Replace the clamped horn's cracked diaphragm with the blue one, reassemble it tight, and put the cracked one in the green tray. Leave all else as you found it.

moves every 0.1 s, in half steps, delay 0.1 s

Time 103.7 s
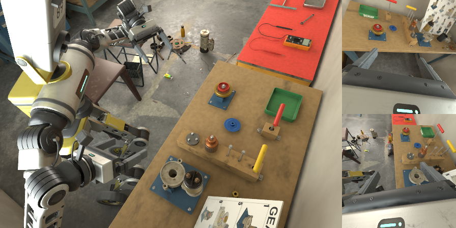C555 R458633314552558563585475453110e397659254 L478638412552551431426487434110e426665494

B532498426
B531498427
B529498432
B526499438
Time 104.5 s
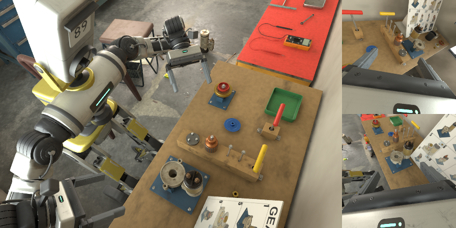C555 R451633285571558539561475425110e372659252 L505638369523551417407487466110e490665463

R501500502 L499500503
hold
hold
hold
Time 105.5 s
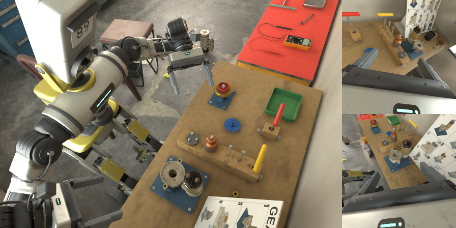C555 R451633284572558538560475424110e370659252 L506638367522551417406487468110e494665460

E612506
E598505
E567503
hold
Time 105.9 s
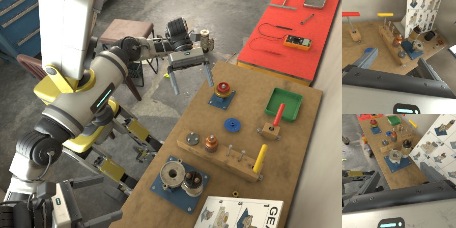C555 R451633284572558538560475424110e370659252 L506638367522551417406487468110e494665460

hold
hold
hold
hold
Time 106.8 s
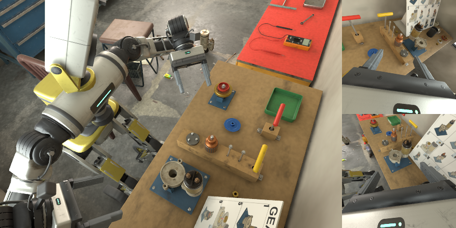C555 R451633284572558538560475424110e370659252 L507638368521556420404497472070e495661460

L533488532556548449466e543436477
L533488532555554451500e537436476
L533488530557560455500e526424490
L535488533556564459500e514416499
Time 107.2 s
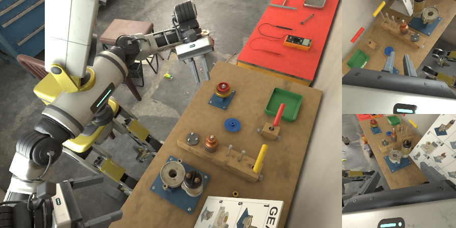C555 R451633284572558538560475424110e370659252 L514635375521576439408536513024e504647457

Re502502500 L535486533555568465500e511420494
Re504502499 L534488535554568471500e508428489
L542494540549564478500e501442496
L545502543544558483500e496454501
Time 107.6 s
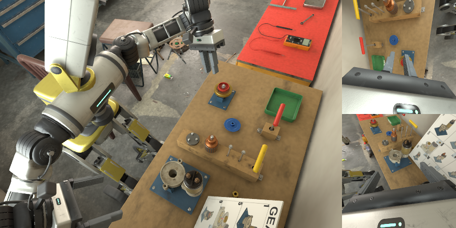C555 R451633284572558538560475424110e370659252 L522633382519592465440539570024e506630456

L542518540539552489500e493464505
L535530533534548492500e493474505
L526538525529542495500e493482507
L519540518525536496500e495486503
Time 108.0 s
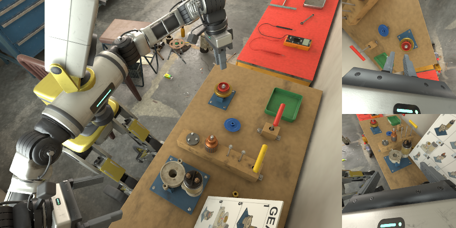C555 R451633284572558538560475424110e370659252 L531636391517597486477518596024e505622457

L512532510516522499500e498494502
L505520505506510499500
L502510502502504500500
L500506500
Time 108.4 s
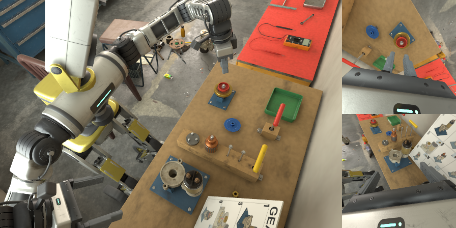C555 R451633284572558538560475424110e370660252 L534643393517598495495506600024e504620458

hold
hold
hold
L500512500502510502500
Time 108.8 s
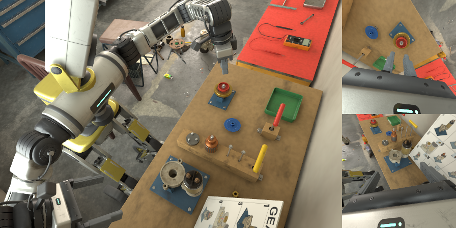C555 R451633284572558538560475424110e370659252 L534644393517599496496505600024e504621458

L502524500505522505500
L504540501508536510500
L504550501508546512500
L504556503508550514500
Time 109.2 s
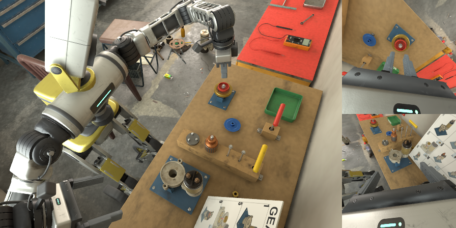C555 R451633284572558538560475424110e370659252 L534650393510599497516501599024e505622457

L503556505508550514500
L504554501504540511500
L502550500503526507500
L500536502501514504500
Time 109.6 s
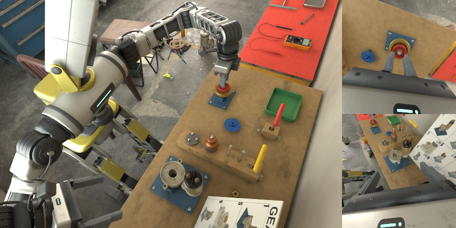C555 R451633284572558538560475424110e370659252 L535662394501600500547500588024e505627457

L500520500
L500510500
L500504500500498498476
hold
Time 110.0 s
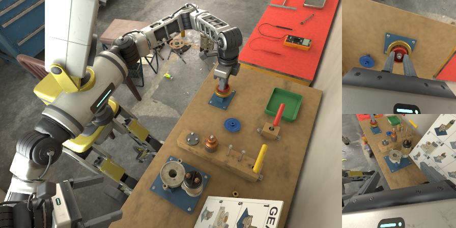C555 R451633284572558538560475424110e370659252 L535666394500600500551500586019e505629457

L500502498500500500500
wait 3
L500502498500500500510
L500502498500500500505
hold
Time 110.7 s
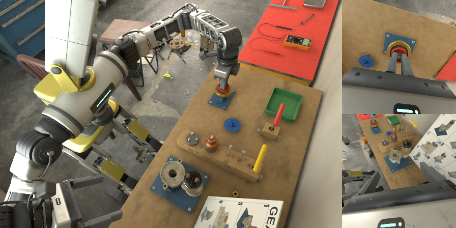C555 R451633284572558538560475424110e370659252 L535666394500600500550500586014e505629457

hold
L500500500
L502496500
L502496500500500500482
hold
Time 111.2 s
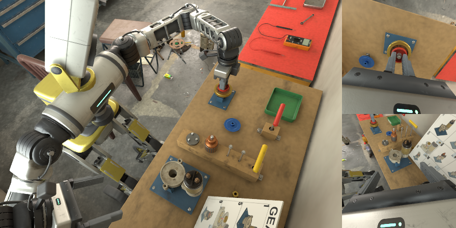C555 R451633284572558538560475424110e370659252 L535666394500600500550500586018e505628457

hold
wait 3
L500498500500468500500
L500498500500432500500
L500498500500410500500e497492504
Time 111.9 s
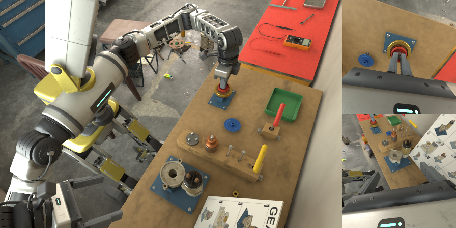C555 R451633284572558538560475424110e370659252 L535666394500600500542500591009e505628457

L500498500500400500500
L500498498500394500500
L500498498500392500500
L500498498500394498500
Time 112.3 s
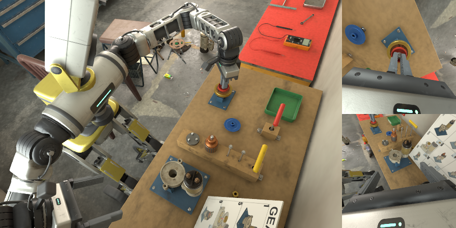C555 R451633284572558538560475424110e370659252 L535666394500600500471500596009e505628457

L500498498500394498500
L500498498498394500500e497496504
L500498498498394500500
L500498498500394498500
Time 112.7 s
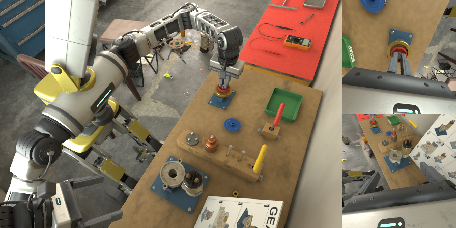C555 R451633284572558538560475424110e370659252 L535666394500600500411500545009e505627457

L502498498500392498500
L502498498500392500500
L502498498498394500500e497494504
L502498498500394498500
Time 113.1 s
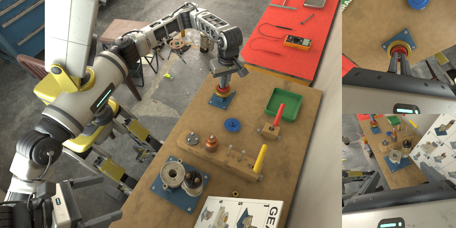C555 R451633284572558538560475424110e370659252 L535666394499600500406500466009e505627457

L502498498500394498500
L502498498500394498500
L502498498500392498500
L502498498500392498500e500492498
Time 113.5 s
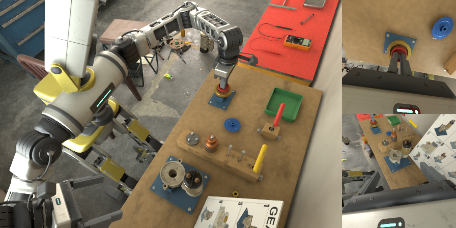C555 R451633284572558538560475424110e370659252 L535666394499600500459500409009e505627457

L502498498500394498500
L502498498500394498500
L502498498500394498500
L502498498500394498500
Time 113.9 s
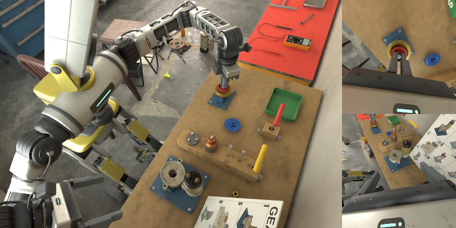C555 R451633284572558538560475424110e370659252 L535666394499600500538500407009e505626458

L502498498500396498500
L502498500500408498500e498490502
L502498500500426498500
L502498500500448500500
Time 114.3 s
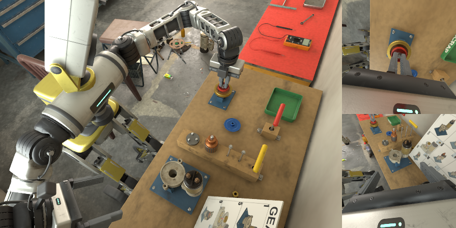C555 R451633284572558538560475424110e370660252 L535666394500600500591500458009e505625458

L502498500500470500510
L502498500500486500508
hold
hold
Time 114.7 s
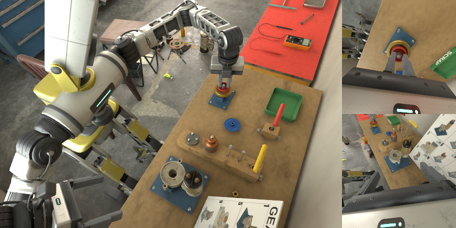C555 R451633284572558538560475424110e370659252 L535665394500600500599500484019e505625458

hold
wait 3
L498502500
hold
hold
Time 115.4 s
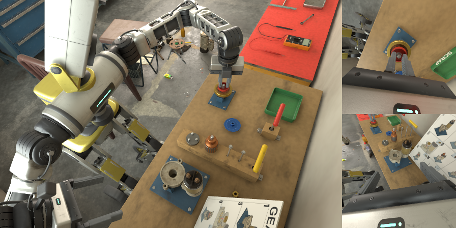C555 R451633284572558538560475424110e370659252 L535666394500600500599500484017e505625458

hold
L500500500500532500500
L500500500500568500500
L500500500500592500500
L500498500500604500500
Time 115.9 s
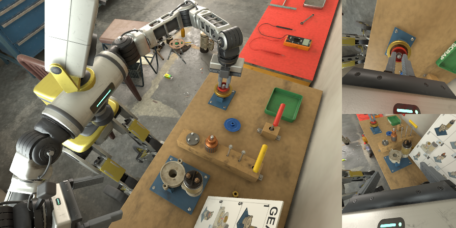C555 R451633284572558538560475424110e370660252 L535666394500600500592500461017e505625458

L500500500500608500500
L500500500500610500500
L500500500500610500500
L500500500500610500500e497496504
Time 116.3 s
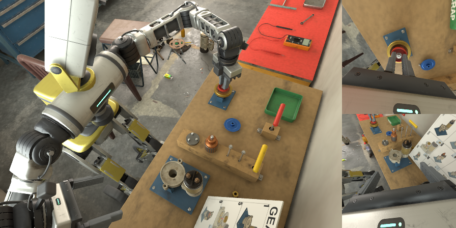C555 R451633284572558538560475424110e370659252 L535666394500600500535500406017e505626457

L500500500500610500500
L500498500500610500500
L500500500500610500500
L500500500500610500500
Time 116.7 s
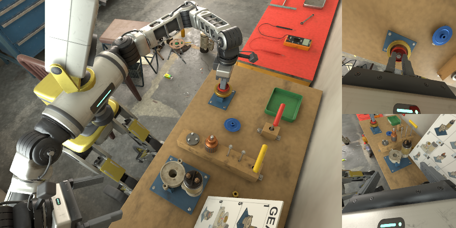C555 R451633284572558538560475424110e370659252 L535666394500600500455500411017e505626458

L500500502500610502500
L500500500500610502500
L500500500500610500500e497496504
L500500500500610500500
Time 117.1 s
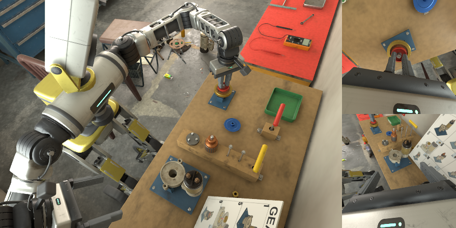C555 R451633284572558538560475424110e370659252 L535666394500600500404500474017e505627457

L500500500500610500500
L502500500500612500500
L500500500500612500500
L500500500500610502500
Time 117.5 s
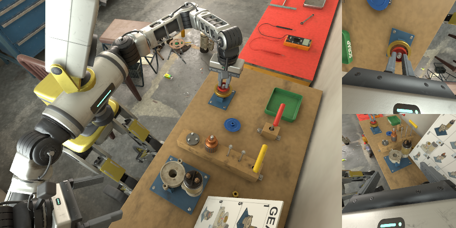C555 R451633284572558538560475424110e370659252 L535666394500600500416500554017e505627457

L500500500500610500500e500500500
L500500500500610500500
L500500500500610500500
L500500500500608500500
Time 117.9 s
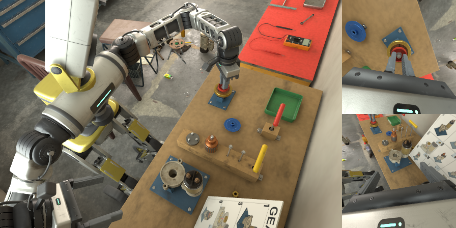C555 R451633284572558538560475424110e370659252 L535665394500600500484500599017e505628458

L500500500500592500500
L500500500500574500500e500494498
L500500500500552500500
L500498500500530500500
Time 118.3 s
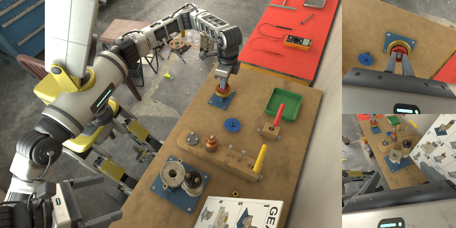C555 R451633284572558538560475424110e370659252 L535666394500600500551500586017e505628457

L500500500500514500500
hold
hold
L500500500500500500483
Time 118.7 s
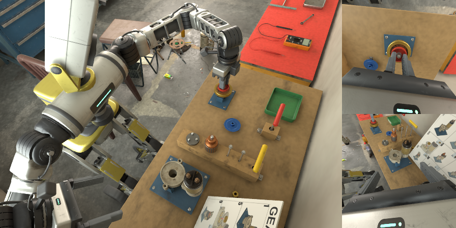C555 R451633284572558538560475424110e370659252 L535665394500600500563500578017e505628458

hold
hold
hold
L500500500500494500500
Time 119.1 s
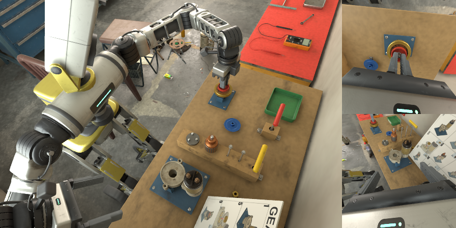C555 R451633284572558538560475424110e370659252 L535665394500600500563500578009e505628458

L500500500500466500500
L500500500500434500500
L500500500500412500500
L500500500500398500500
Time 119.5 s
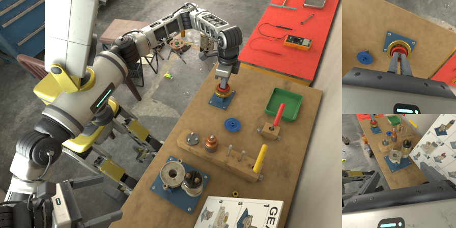C555 R451633284572558538560475424110e370659252 L535665394500600500533500594009e505628458

L500500500500390500500
L500500500500390500500e497494504
L500500500500390500500
L500500500500390500500
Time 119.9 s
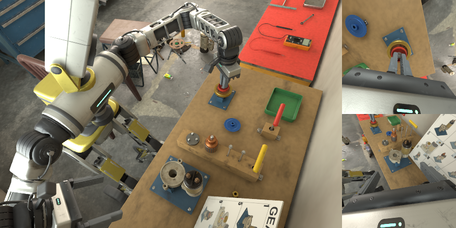C555 R451633284572558538560475424110e370659252 L535665394500600500454500589009e505627457

L500500500500390500500
L500500500500390500500
L500500500500390500500
L500500500500390500500e497494504
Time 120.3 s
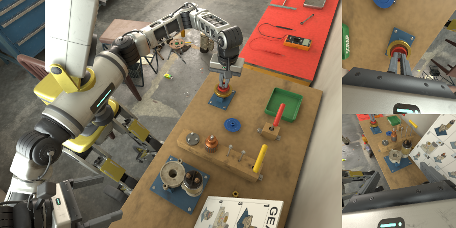C555 R451633284572558538560475424110e370659252 L535665394500600500403500526009e505627457

L500500500500388500500
L500500500500388500500
L500500500500390500500
L500500500500390500500
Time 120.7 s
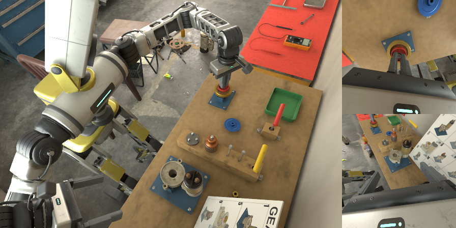C555 R451633284572558538560475424110e370659252 L535665394500600500416500445009e505627458

L500500500500390500500e497494504
L500500500500390500500
L500500500500390500500
L500500500500390500500
